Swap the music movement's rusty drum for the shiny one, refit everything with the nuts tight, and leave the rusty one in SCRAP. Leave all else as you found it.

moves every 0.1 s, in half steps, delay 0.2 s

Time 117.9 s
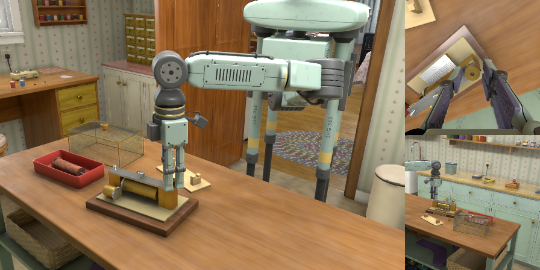C522 R482596427500600500559500419034e568543453

R500500500500388500500e500504498
R500498500500388500500
R500500500500390500500
R500500500500388500500e500500500
R500500500500388500500
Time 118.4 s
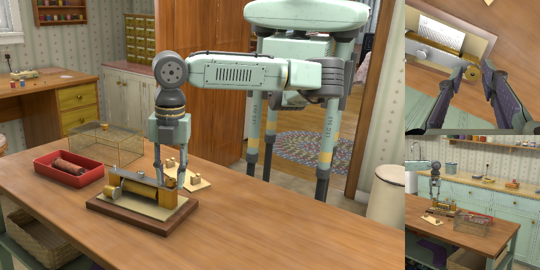C522 R482596427500600500600500499034e568543453

R500500500500386500500
R500500500500386500500
R500500500500398500500
R500500500500434500500
hold
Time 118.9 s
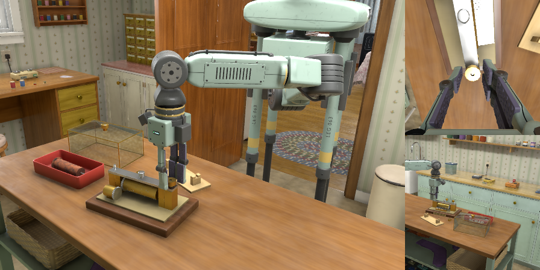C522 R482596428500600500543500590034e568541454

hold
R500500500500500500486
hold
hold
hold
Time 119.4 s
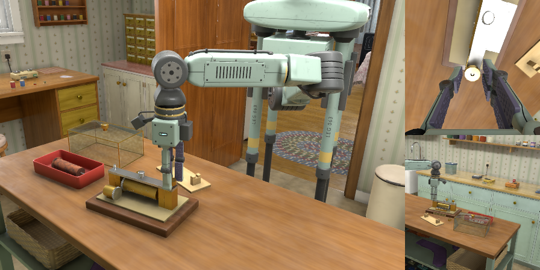C522 R482596428500600500524500597030e568540454

hold
hold
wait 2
R500500500500546500500e502506498
R500500500500594500500
R500500500500612500500e503522492
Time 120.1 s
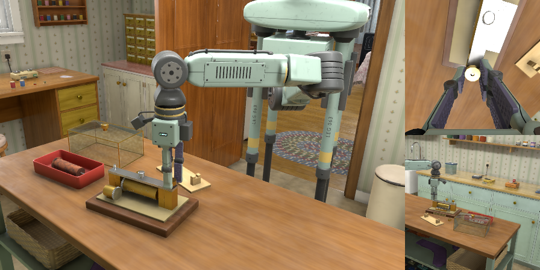C522 R482596427500600500527500596024e568541454

R500500500500610500500
R500500500500610500500e499522492
R500500500500612500500e501518494
R500500500500612500500
R500500500500612500500e499518494
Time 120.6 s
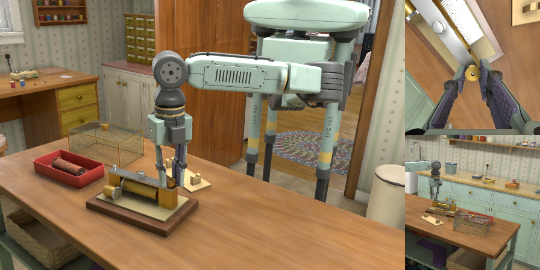C522 R482596427500600500596500527023e568547452

R500500500500614500500
R500500500500612500500e498516496
R500500500500612500500
R500500498500610500500e496516496
R500500498500610500500e498510498
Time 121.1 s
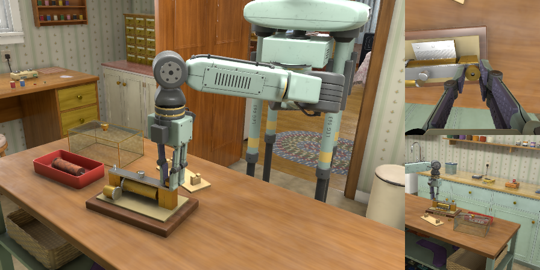C522 R482596428500600500578500438023e568551450

R500500498500610500500
R498500498500614500500e498512498
R498500498500614500500
R498500498500610500500e498510498
R498500498500612500500e502490502
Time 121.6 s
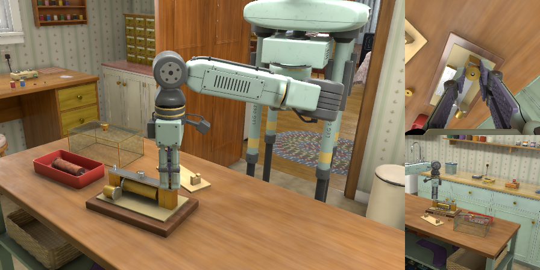C522 R482596428500600500476500403023e567555449

R498500500500612502500e504486502
R498500500500612502500
R498500500500610500500e500504500
R498500500500612500500
R498500500500614502500e502496500
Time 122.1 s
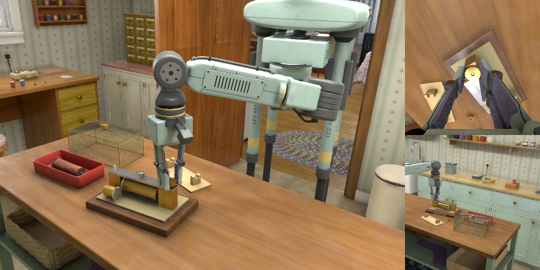C522 R482596428500600500408500461023e567555449

R498500500500612502500e502486502
R498500500500612500500e502492502
R498500500500606500510
R498500500500568500500
R500500500500526500500
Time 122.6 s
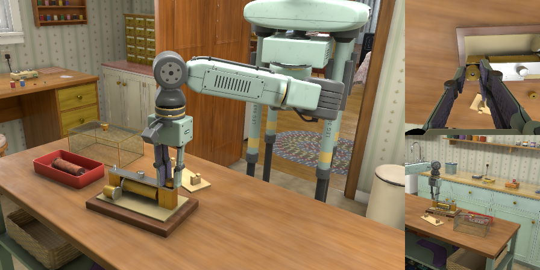C522 R482596427500600500419500559023e567554449

hold
R500500500500492500500
R500500500500454500500e504490502
R500500500500412500500
R500500500500394500500e504484504
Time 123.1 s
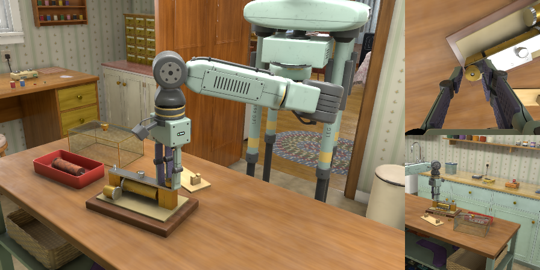C522 R482596427500600500435500576034e567555449

R500500500500388500500
R500500500500388500500e504484504
R500500500500388500500
R500500500500388500500e504482504
R500500500500386500500
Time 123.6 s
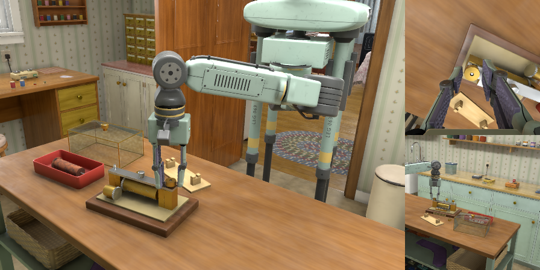C522 R482596427500600500400500498034e568552450

R502500500500388500500e503480506
R500500500500388500500
R500498500500388500500e501476508
R500498500500388500500
R500500500500386500500e505478509
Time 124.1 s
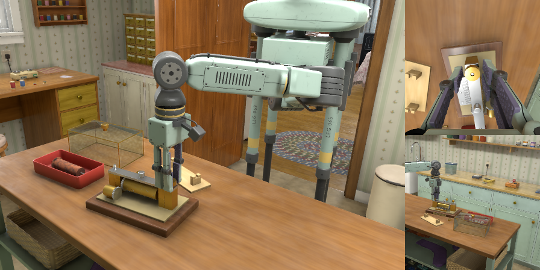C522 R482596427500600500460500408034e568546452

R500500500500390500500
R500500500500388500500e502500500
R500500500500386502500
R500500500500388500500
R500500500500388500500e498500500
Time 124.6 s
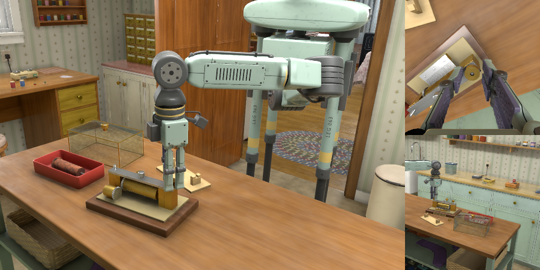C522 R482596427500600500550500413034e568543453

R498500502500390500500
R500500500500390500500
R500498500500388500500e500504498
R500500500500390500500
R500502500500388500500
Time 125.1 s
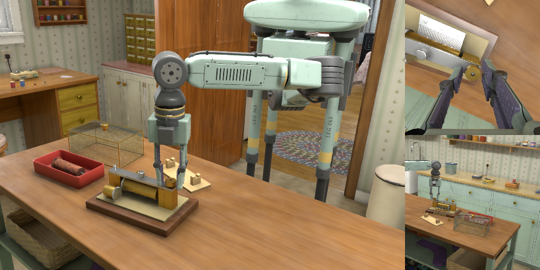C522 R482596427500600500600500510034e568543453

R500500500500388500500e502504500
R500498500500386502500
R500500498500396500500
R500500500500436500500
R500500502500476500500
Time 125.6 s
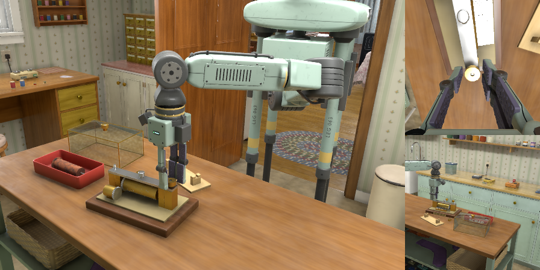C522 R482596427500600500542500591034e568543453

hold
R500500500500500500487
hold
hold
hold
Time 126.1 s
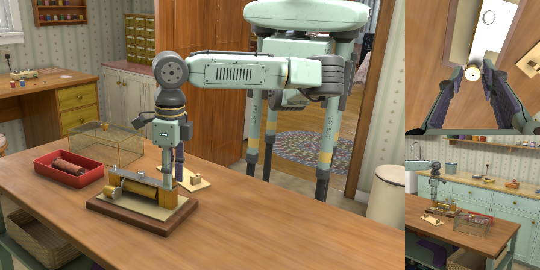C522 R482596427500600500524500597033e568542453

hold
hold
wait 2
R500500500500548500500
R500500500500594500500e501516494
R500500500500608500500
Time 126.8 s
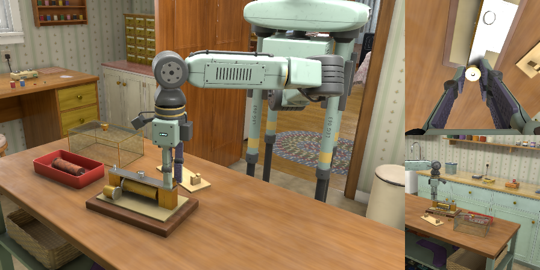C522 R482596427500600500528500596023e568542453

R500500500500608500500e499516494
R500500500500612500500
R500500500500612500500
R500500500500612500500e497520494
R500500500500612500500
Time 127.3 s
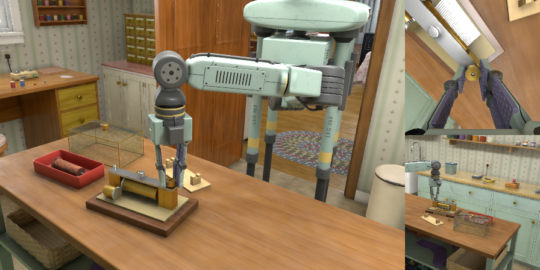C522 R482596428500600500596500526023e568547451

R500500498500610500500e496514496
R500500498500610500500
R500500498498612500500e498510498
R500500498498612500500
R500500498500610500500e498512498
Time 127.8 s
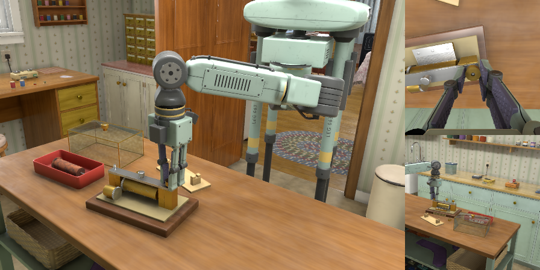C522 R482596428500600501564500423023e568553450

R498500498500610500500
R498500498500614502500e500508498
R498500498500612502500e502494500
R498500498500612502500e502486502
R498500498498610500500e502494502
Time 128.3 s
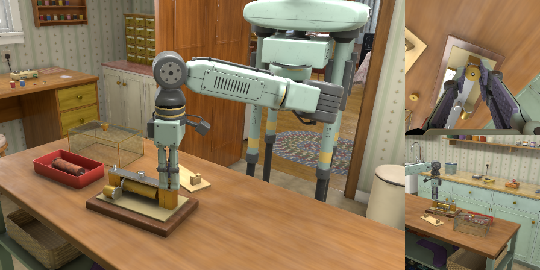C522 R482596428500600501476501403023e567556449

R498500498498610500500
R498500500500610502500e500508498
R498500500500614502500
R498500500500614500500e502488502
R498500500500612500500e504482504
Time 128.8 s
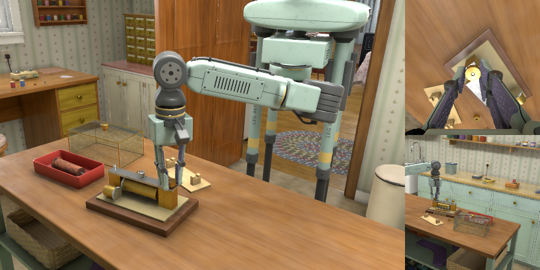C522 R482596427500600500402500481023e567556449

R498500500500610500500
R498500500500614500500e498512498
R498500500500606500510
R498500502500566500500
hold
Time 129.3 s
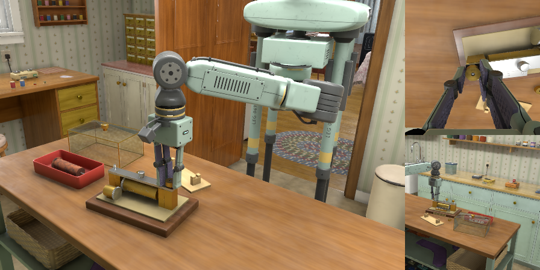C522 R482596427500600500432500573024e567556449

R500500500500504500500
R500500500500492500500
R500500500500454500500e504490502
R500500500500414500500
R502500498500396500500e504486502
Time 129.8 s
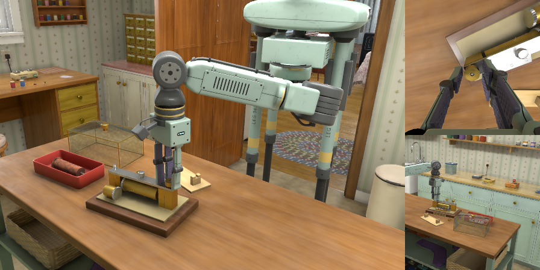C522 R482596428500600500436500577034e567557449

R500500500500394500500
R500500500500390500500e504484504
R500500500500392502500
R500498500500392502500e505482505
R500500500500388500500
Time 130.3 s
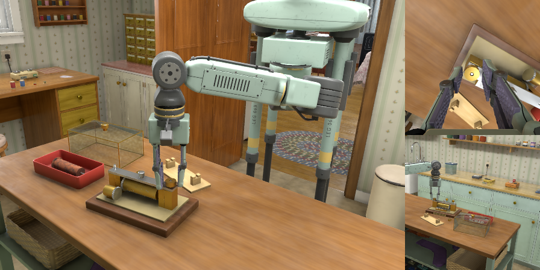C522 R482596427500600500402500481034e568553450

R500500500500392500500e502484504
R500500500500392500500
R502500500500390500500e503480506
R500500500500392500500
R500500500500390500500e501480506
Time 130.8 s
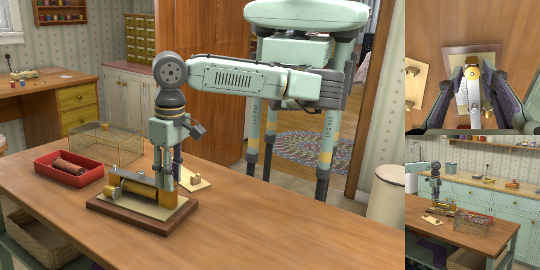C522 R482596427500600500465500406034e568548451

R500500500500392502500
R500500500500394502500e503478508
R500500500502394500500
R498498500502392500500e498496502
R500498500500390500500
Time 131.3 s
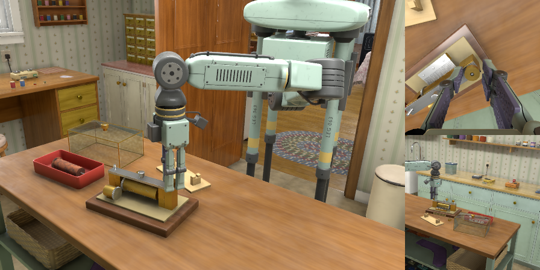C522 R482597427500600500560500420034e568543453

R500500500500390500500
R500500500500400500500e502506498
R500500500500436500500e501516494
R500500500500476500500
hold
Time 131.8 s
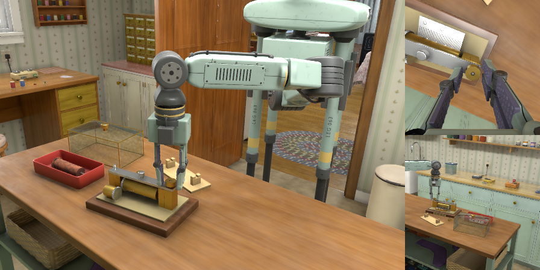C522 R482596427500600500600500493034e568543453

R500500500500500500482
hold
hold
hold
hold
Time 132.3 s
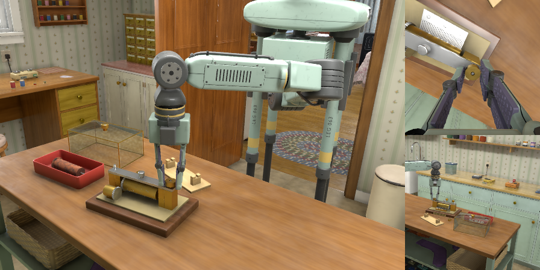C522 R482596427500600500600500498024e568544452

hold
hold
hold
R500500500500546500500
R500500500500590500500
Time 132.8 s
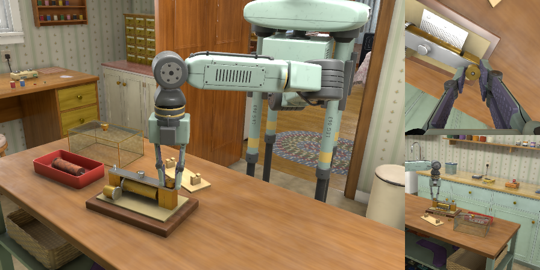C522 R482596427500600500600500498023e568544452

R500500500500606500500e501518494
R500500500500606500500
R500500500500608500500e500516496
R500500500500608500500
R500500500500610500500e498516496
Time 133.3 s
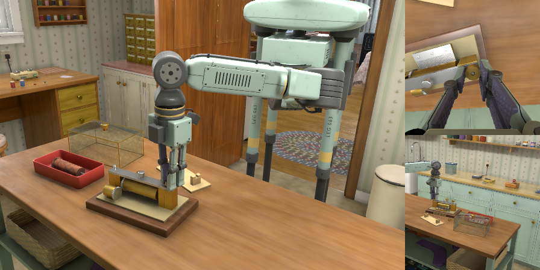C522 R482596428500600500567500425023e568549451

R500500498500608500500
R500500498500606500500e500510498
R500500498500608500500
R500500498500608500500e500510498
R500500498500608500500
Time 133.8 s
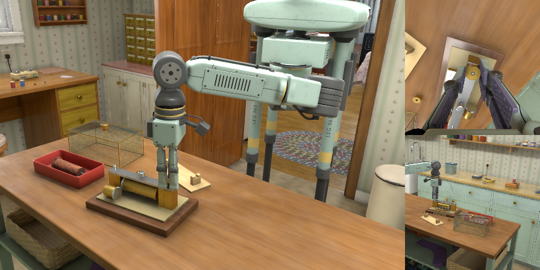C522 R482596428500600500472500404023e568553450

R498500498500608500500
R498500498500608500500e496512498
R498500498500608500500e504484504
R498500498500602500500e504480504
R498500498500584500500
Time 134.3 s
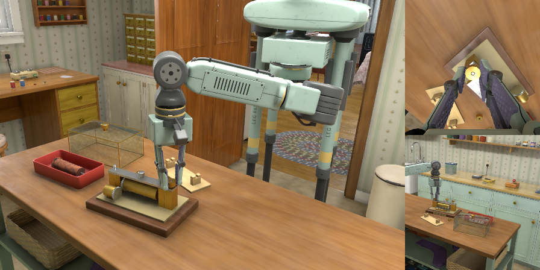C522 R482596428500600500402500482023e567555449

R498500498500560500500
R498500500500540502500
R498500500500530502500e502498500
R498500502500518500500
hold
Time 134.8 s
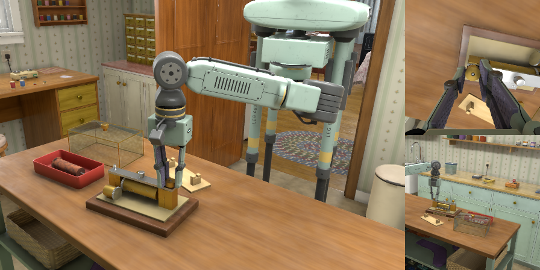C522 R482596427500600500406500534023e568555449

hold
R500500502500512500500
R500500502500522500500
R500500502500522500500
R500500502500516500500
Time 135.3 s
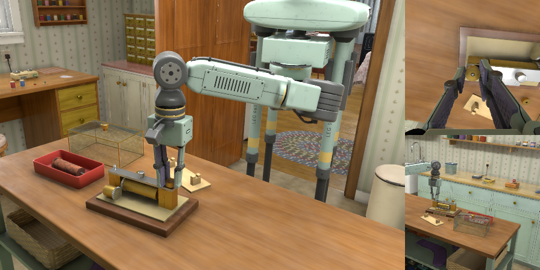C522 R482596427500600500410500543023e567555449

hold
hold
R500500502500502500515
hold
hold
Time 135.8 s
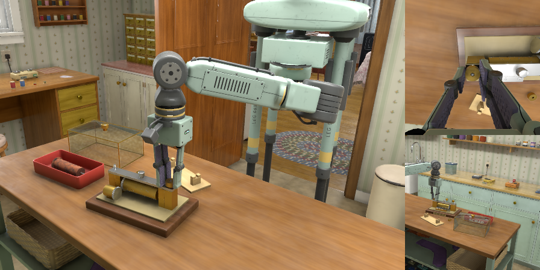C522 R482596427500600500413500549023e567556449

hold
hold
hold
R500496500
R500482500500496500500
R500466502500490500500
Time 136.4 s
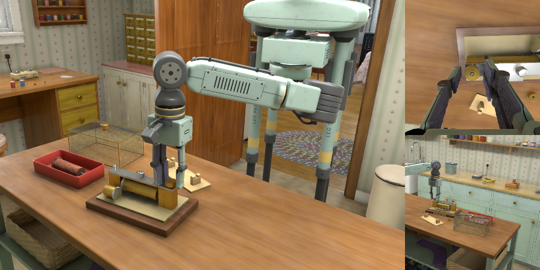C522 R482596428500600500413500550038e567556449

R493464511500476500503e491474507
R485470526500464500503e491472509
R476482548500454500500
R468494565500446500500
R459500580502438500500
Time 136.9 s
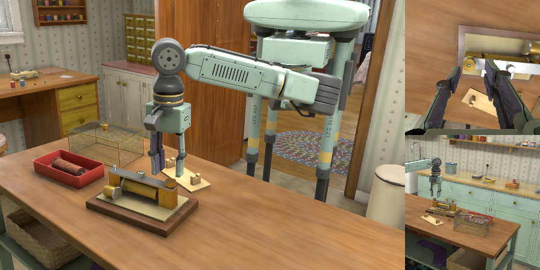C522 R480589431500600500405500531041e565550451

R454504587502434500500e467482508
R453514589500430500500e465480510
R455526589500428500500e463488510
R458540584502428500500e461494510
R459548580502428500500e461498510
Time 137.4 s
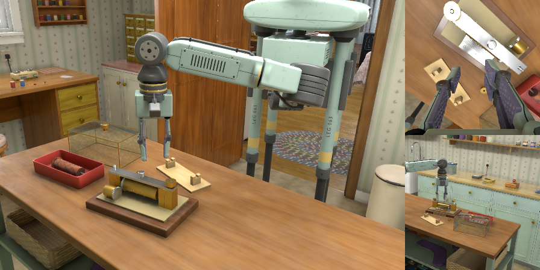C522 R469590451500600500402500478041e558547452

R461552574500432502500e461504508
R466552565500438502500e463506508
R474550551502444502500e469506506
R481548538502452500500e479508504
R490540519502464500500
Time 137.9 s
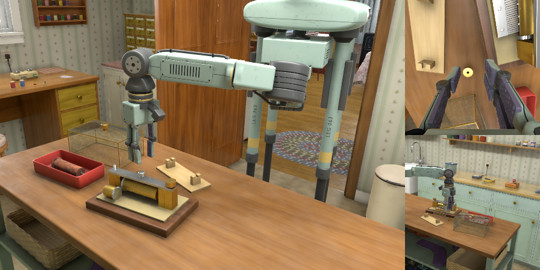C522 R459602472500600499434500425041e547546455

R495530507500478500500
R500516502500488502500
hold
R500498498500500500500
hold
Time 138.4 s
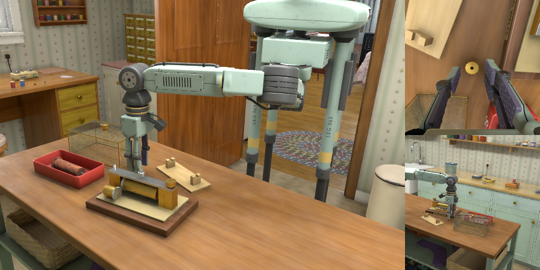C522 R456612477500600500459500409041e544548455

hold
R500514500
R502526502
R500528502
R500522502
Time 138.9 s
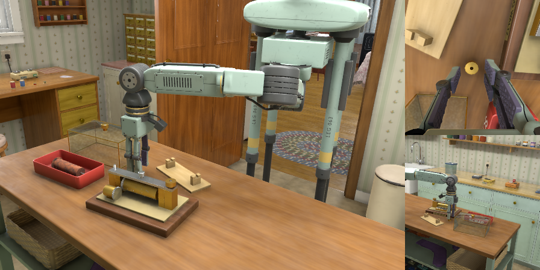C522 R456613477500600500459500409041e544549455

R500514502
hold
hold
R500498500500500500474
hold
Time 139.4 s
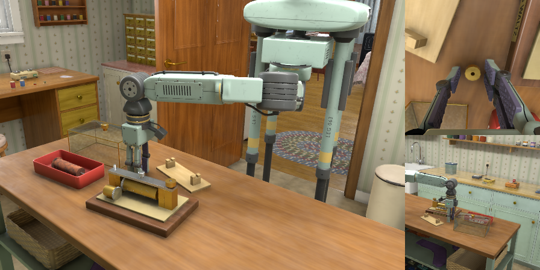C522 R456618478500600500459500409041e543552454

R500500498
hold
hold
hold
hold
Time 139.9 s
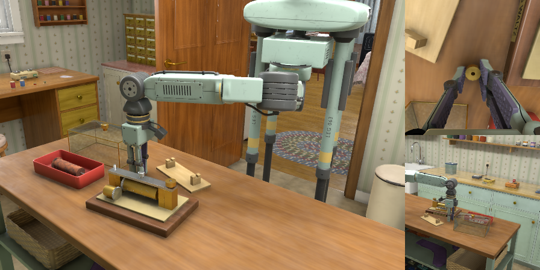C522 R456617478500600500459500409023e543552454

hold
hold
hold
R500488500500482500500e502484504
R500472500500462500500e505472507
R500454500500440500500e503466510
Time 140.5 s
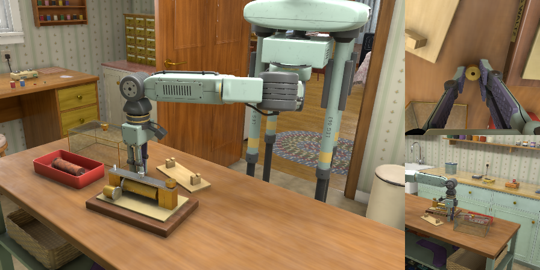C522 R456617478500600500460500408023e543552454

R500442500500422500500e501480506
R498438498500412500500e504484504
R497442492500410500500e500488504
R492448479502408500500e496494504
R490456469502408500500e495486507
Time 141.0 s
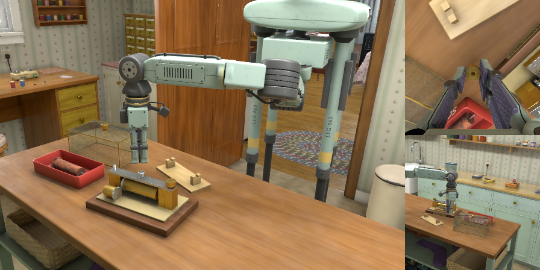C522 R456602477500600500533500406023e544545456

R485464456500410500500e495476511
R482466450498410500500e489488509
R482468446500408500500e483502504
R482474446500410500500e483496508
R482478444500410500500e482486512
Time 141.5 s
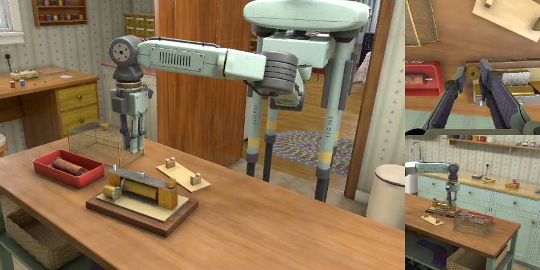C522 R452592466500600500590500456023e542542458

R480480443498408500500e478486516
R482490446498416500500e480490514
R483498452498422502500
R488508462498432502500
R491516475500442500500
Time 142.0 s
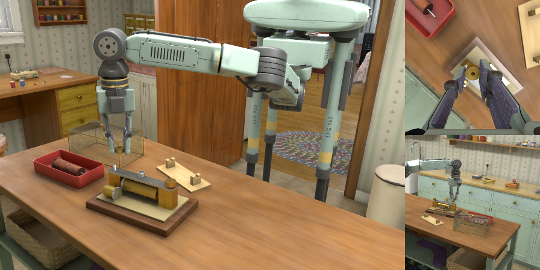C522 R447588450500600501591500542023e536540462

R495518487500458500500
R498514496498472500500
R500508500498486500500
hold
hold
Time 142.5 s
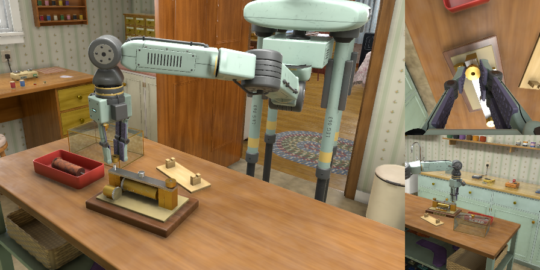C522 R446591447500600500571500571023e534541462

hold
R500500500500498500500
R500502498500484500500e502494502
R500506498502470502500
R500508500502464502500
R500510500500466500500
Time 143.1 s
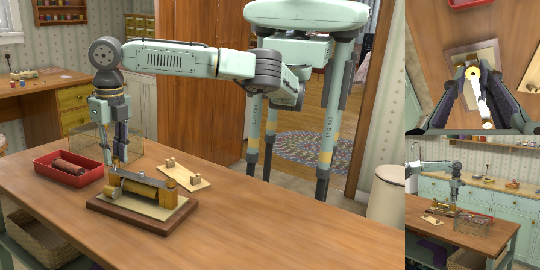C522 R446592447500600500564500577023e534541462

R500510500500464500500
R500510500500466500500e500492504
R500512500500480500500e500496502
R500508502500494500500
R500506500
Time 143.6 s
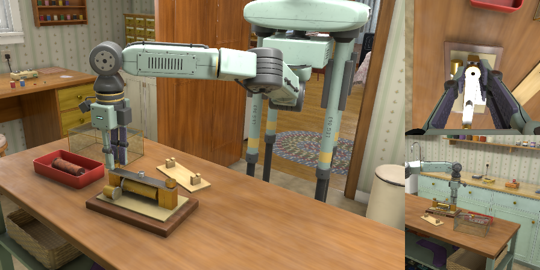C522 R446595446500600500537500593023e535541462

hold
R500500500
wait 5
R500500500500546500500
R500500500500592500500
R500500500500612500500e499514494
